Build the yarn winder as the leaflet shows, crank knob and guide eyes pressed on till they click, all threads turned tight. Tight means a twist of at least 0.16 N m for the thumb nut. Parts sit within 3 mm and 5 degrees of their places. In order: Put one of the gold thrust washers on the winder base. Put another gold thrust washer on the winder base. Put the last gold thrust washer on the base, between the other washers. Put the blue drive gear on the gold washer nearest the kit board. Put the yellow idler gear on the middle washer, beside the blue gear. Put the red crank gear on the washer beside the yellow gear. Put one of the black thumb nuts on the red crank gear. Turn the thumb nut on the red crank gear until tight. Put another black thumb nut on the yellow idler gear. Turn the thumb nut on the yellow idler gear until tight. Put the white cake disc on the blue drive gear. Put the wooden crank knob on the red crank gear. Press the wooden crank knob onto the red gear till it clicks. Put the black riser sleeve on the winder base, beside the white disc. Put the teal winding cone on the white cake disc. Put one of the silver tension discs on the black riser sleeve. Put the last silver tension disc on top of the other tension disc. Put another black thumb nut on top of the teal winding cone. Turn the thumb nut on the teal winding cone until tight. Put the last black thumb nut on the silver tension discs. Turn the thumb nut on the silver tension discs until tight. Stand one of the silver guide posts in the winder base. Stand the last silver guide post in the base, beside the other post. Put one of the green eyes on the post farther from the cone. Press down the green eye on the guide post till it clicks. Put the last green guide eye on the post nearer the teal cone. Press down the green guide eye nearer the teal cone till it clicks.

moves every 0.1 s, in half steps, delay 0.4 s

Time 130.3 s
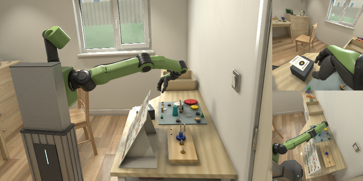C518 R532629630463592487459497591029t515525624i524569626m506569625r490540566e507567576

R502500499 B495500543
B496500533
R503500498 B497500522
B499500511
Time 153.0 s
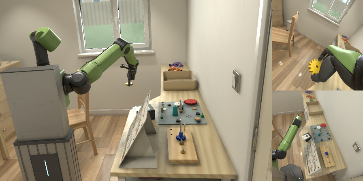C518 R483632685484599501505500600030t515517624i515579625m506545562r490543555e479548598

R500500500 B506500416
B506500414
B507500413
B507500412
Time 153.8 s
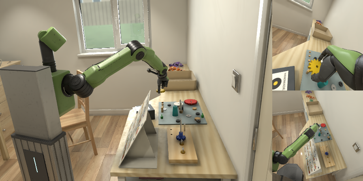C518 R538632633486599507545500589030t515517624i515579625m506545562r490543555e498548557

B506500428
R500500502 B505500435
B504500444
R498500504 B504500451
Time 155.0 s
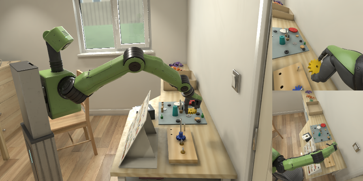C518 R569632544491599513584500554030t515517624i515579625m506545562r490543555e496548499

hold
R494508479504500502500
R485516457508500503500
R477530440512498503500
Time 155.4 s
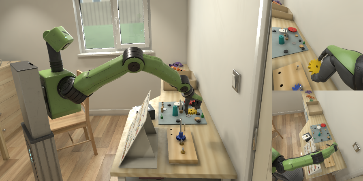C518 R569632544491599513584500554030t515517624i515579625m506545562r490543555e496548499

R475542438510498503500
R470560447506500501500
R467570459
R465572474498502498500
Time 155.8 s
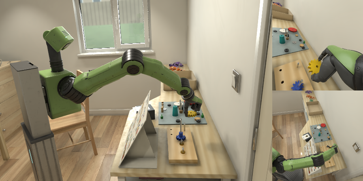C518 R567634539490598517584499554030t515517624i515579625m506545562r490543555e496549494

R466568482496502496500
R469560489494502497500
R471552495492504499500
R476540501
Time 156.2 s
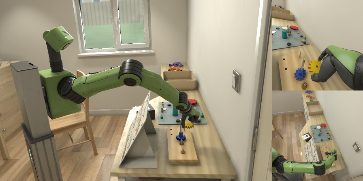C518 R560649528490597521584497555030t515517624i515579625m506545562r490543555e493559479

R480530504494504501500
R488516503
hold
hold
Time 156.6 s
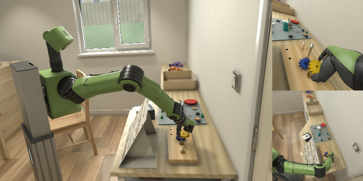C518 R555659526491598517585498553030t515517624i515579625m506545562r490543555e494562477

hold
hold
hold
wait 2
R500500500498496500500
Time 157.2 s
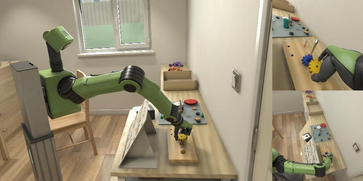C518 R553662527492598515585499552030t515517624i515579625m506545562r490543555e494563477

R500500500494492501500
R502502500492488501500
R502502500492486501500
R502504502494488501500
R500508502496498500500
R500508500498504500500
R498510500500508500500
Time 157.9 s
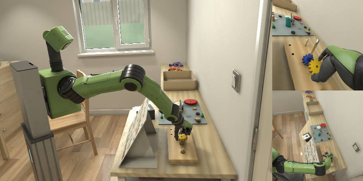C518 R553662526490599512583501556030t515517624i515579625m506545562r490543555e495562480

R500508500500508500500
R500508500500508500500
R500508500500510500500
R498510500500510500500
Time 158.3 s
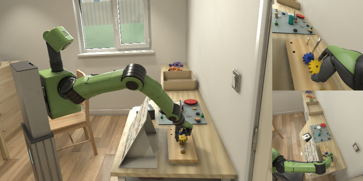C518 R553664526490599508581504559030t515517624i515579625m506545562r490543555e496562482

R498512500500512500500
R500512500500512500500
R500510500500514500500
R500510500502514498500
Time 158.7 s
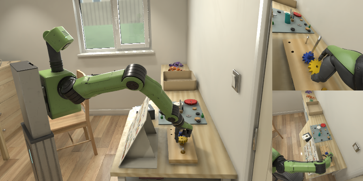C518 R553665526490599509584504553030t515517624i515579625m506545562r490543555e497563482

R498508500504516498500
R498506498506518497500
R498506498506518497500
R498506498506518497500
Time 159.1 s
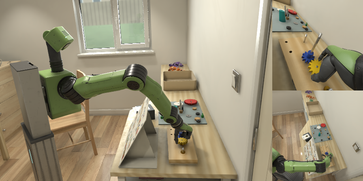C518 R553668526491599510589504546030t515517624i515579625m506545562r490543555e497563484

R500504500504514498500
hold
hold
hold
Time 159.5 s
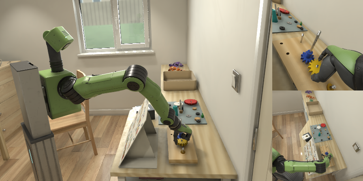C518 R553669526494599514594501535030t515517624i515579625m506545562r490543555e497564483

Rt501510499i501490499
Rt499500500i500499500
Rt500499500i500501500
Rt500498500i500502500
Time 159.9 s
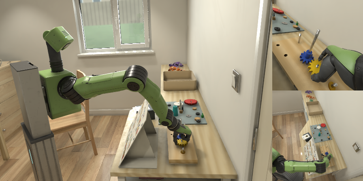C518 R553670526496599516596499529030t515517624i515579625m506545562r490543555e497564483

Rt500497500i500503500
Rt500491500i500508500m500499503r500499503
Rt500490500i500509500m500499507r500498506
Rt500493500i500505500m500499508r500497507
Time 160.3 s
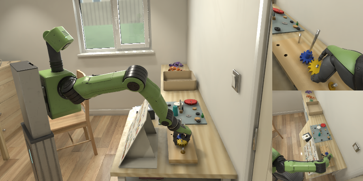C518 R553670526496599516596499529033t515515624i515581625m506545562r490543555e497564483

Rt500498500i499500500m500500506r500498506
Ri500498500m500500505r500499504
R498492500500492500500t500501500r500500503
R500478500500480500500
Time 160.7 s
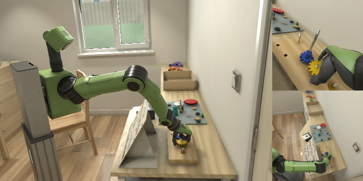C518 R553670526496599516596499529046t515505625i515590625m506543569r490541561e497564483

R502468500500470500500m500500501
R500466500500466500500
R507460505500468500500
R519448512502476502500
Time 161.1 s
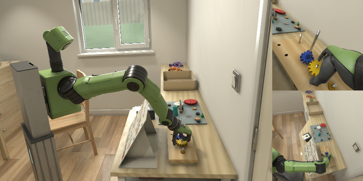C518 R552669526495599515595499533045t515505624i515588625m506543573r490540565e497564483

R535434522502486502500
R544422534502494502500
R545418541500500502500
R543420546
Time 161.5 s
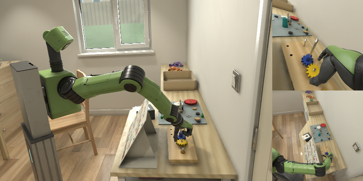C518 R554660527492599515584499554045t515505624i515588625m506543574r490540566e495562479

R535432545498504500500
R529442541
R522454536498504498500
R515462531
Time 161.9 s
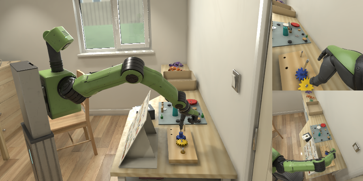C518 R562646534490598515583500556045t515505624i515588625m506543574r490540566e495556485

R510476521
R505488512
hold
hold
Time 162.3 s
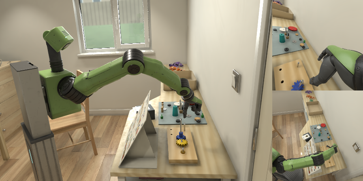C518 R568634542491599514584500554045t515505624i515588625m506543574r490540566e496549496

hold
hold
hold
B500500504
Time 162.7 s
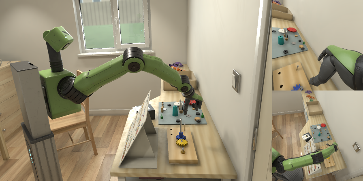C518 R569632544491599513584500554045t515505624i515588625m506543574r490540566e496548499

B500500512
B499500522
R498500504 B499500532
B499500541
B499500550
B499500557
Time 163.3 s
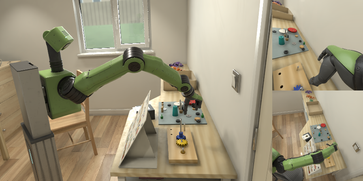C518 R569632546491599514584500555045t515505624i515588625m506543574r490540566e496548500

R500500502 B498500564
B498500570
R498498504 B498500575
B498500579
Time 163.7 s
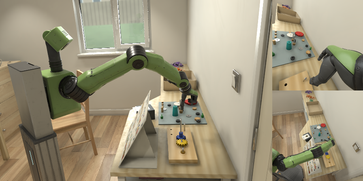C518 R566632570489599512576500565045t515505624i515588625m506543574r490540566e501548517

B498500583
B498500585
B498500587
B498500588
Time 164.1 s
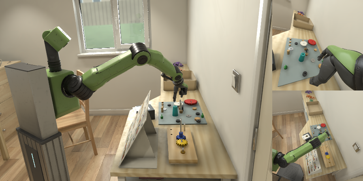C518 R555632606487599510561500579045t515505624i515588625m506543574r490540566e502547542

B498500588
B498500586
B498500583
B498500579
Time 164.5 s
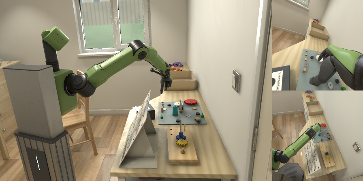C518 R537632640485599507543500590045t515505624i515588625m506543574r490540566e499547563

B498500574
R500500500 B498500568
B499500562
R501500499 B499500555
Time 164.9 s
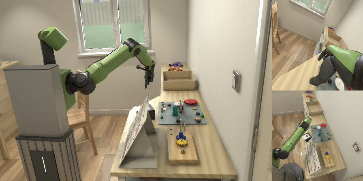C518 R508632674484599503520500598045t515505624i515588625m506543574r490540566e489547590

B499500547
B499500538
R502498499 B499500529
B499500519
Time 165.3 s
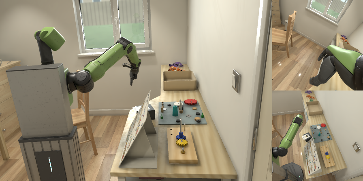C518 R478632696484599500500500600045t515505624i515588625m506543574r490540566e477547610

R502500499 B499500510
R503500498 B503500500
B511500491
B522500479
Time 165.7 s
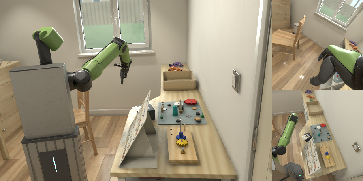C518 R458632706484599498488500599045t515505624i515588625m506543574r490540566e467548621

R500504504 B533499468
B543498458
R504502502 B551498452
B559497446
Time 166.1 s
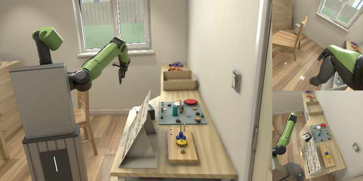C518 R458632707484599498488500599045t515505624i515588625m506543574r490540566e467548623

R501502502 B565496441
B570496436
B572496436
B572495435
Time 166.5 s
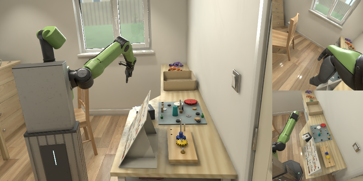C518 R474632714484599500498500600045t515505624i515588625m506543574r490540566e474548629

B571495434
B567496439
B563496445
B556497449
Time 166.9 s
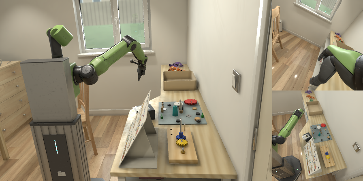C518 R501632723484599503516500599045t515505624i515588625m506543574r490540566e486548639

B548497457
B539498466
B529499475
R497498501 B518499486
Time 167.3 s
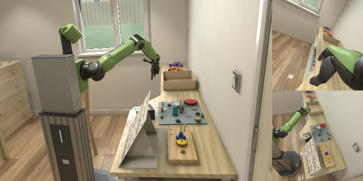C518 R533632726485599506535500594045t515505624i515588625m506543574r490540566e503548647

R495496502
hold
hold
hold
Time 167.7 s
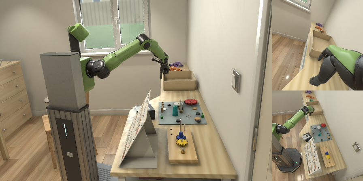C518 R547633726485599507543500590045t515505624i515588625m506543574r490540566e509548649

hold
hold
hold
hold
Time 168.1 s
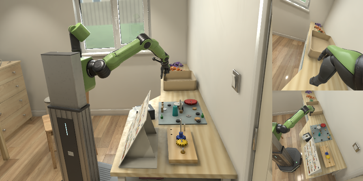C518 R548632727485599507544500590045t515505624i515588625m506543574r490540566e509548650

hold
hold
Ri500501500 B500500500
Rt500494500i500508498m500502506r500500502
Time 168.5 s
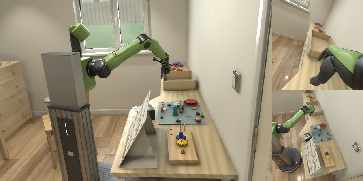C518 R548632726485599507544500590045t515505624i515588625m506543574r490540566e509548650

Rt500480497i502523494m498513525r499503518
Rt499468490i504531489m497550540r497529544
Rt498467484i505529486m498572529r496566544
Rt499477485i504521487m500567508r497581520
Rt501489490i502511492m501538495r501558497
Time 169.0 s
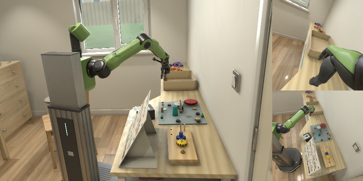C518 R548632726485599507544500590051t515502625i515593624m506544578r490540567e509548650

Rt501494494m500519493
Rr501512493
R505498498503502499500t500504504i500495505m500497504r500499503
R527488490512506492500t500512510i500488510m500489510r500491508
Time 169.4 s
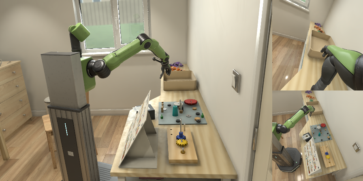C518 R548632726485599507544500590096t514467610i521627609m504618613r486612614e509548650

R549476481523510484500t500512509i500487510m500488509r500489509
R562468471527514480500t500511507i500492506m500492506r500495504
R564466468528516478500i500494504m500495503r500495503
R561464469528518478500m500496503
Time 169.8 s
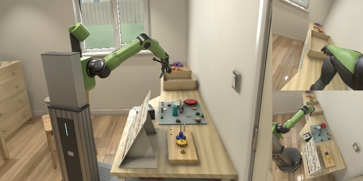C518 R550631726488599510546496589096t515468611i521625612m504624614r488623611e510548648

R559462468526520477500t500499500m500499500
R556462464526520477500t500499499i500494502m500497501
R554460464524522478500t500498499i500499500m500499500
R553460463522522477500t500502501i500499501
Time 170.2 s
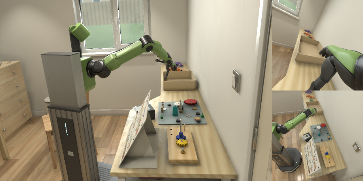C518 R562625721502596528552475582096t515479618i521615619m504616620r488616616e513550637

R549458461522524477500t500509503i500497501m500499500
R546456458522524477500t500501501i500501500m500501500
R545454455521526479500t500506502i500497501m500498501
R545452455518528480500t500497499i500503499m500501500
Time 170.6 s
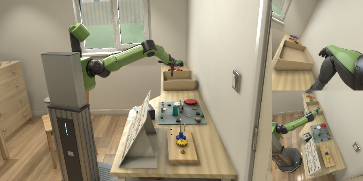C518 R575617715522588542557453567096t515478618i521611620m504613621r488614617e516555622

R542450453518530480500
R538448451517530482500
R536448451517532483500
R535446448516534485500
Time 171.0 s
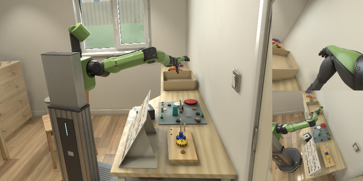C518 R585607706543576549559435548096t515484620i521610621m504613621r488614617e517564610

R533444447513534486500t500499500
R530446445513536491500e500554491
R528446440512536492500e501558498
R525452441512538499500e503578512
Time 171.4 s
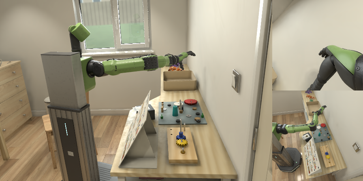C518 R594596696562564545559424527096t515481619i521613620m504614621r488614617e518575602

R524460443511538505500e503578526
R521478450509536513500e504564539
R517500455507532519500e503548541
R510530469506528525500e502548547
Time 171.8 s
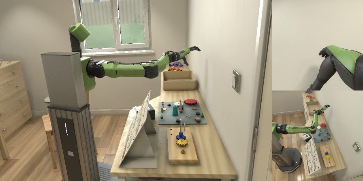C518 R601586684576556533558418505096t515480619i521613620m504614621r488614617e518585600

R507554481504522530500
R503576493502518534500
R502586501502516534500
R497596505501514536500
